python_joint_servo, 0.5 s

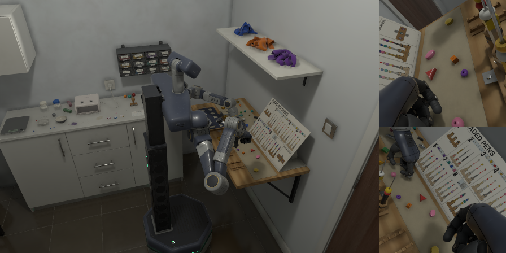R joints 87 74 -54 135 95 -91 15, 321 -231 1068, 0 0 -100, 87 50 0, 12, tips 18 28 106, 17 66 108, 6 43 74, -10 40 66, -21 39 60. L joints 44 68 -91 99 79 -57 -19, 449 52 893, -1 0 -100, -34 94 0, 16, tips 17 -25 107, 17 -69 108, 6 -43 74, -10 -40 66, -22 -40 59. Torso joints 574. Base. Camera -297 -1358 2062, 23 79 -57, 96 -28 0
right.servo_j([1.517, 1.291, -0.935, 2.360, 1.650, -1.586, 0.254])
right.gripper.move(0.012)
right.move_thumb(0.018, 0.028, 0.106)
right.move_index(0.017, 0.066, 0.108)
right.move_middle(0.006, 0.043, 0.074)
right.move_ring(-0.010, 0.040, 0.066)
right.move_little(-0.021, 0.039, 0.060)
left.servo_j([0.775, 1.180, -1.588, 1.727, 1.385, -0.999, -0.332])
left.gripper.move(0.016)
left.move_thumb(0.017, -0.025, 0.107)
left.move_index(0.017, -0.069, 0.108)
left.move_middle(0.006, -0.043, 0.074)
left.move_ring(-0.010, -0.040, 0.066)
left.move_little(-0.022, -0.040, 0.059)
torso.move(0.574)
base.move(0.000, 0.000, 0.000)

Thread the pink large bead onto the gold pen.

right.servo_j([1.514, 1.294, -0.936, 2.362, 1.648, -1.587, 0.258])
right.move_index(0.017, 0.066, 0.107)
right.move_middle(0.006, 0.044, 0.073)
left.servo_j([0.781, 1.157, -1.610, 1.731, 1.357, -0.983, -0.329])
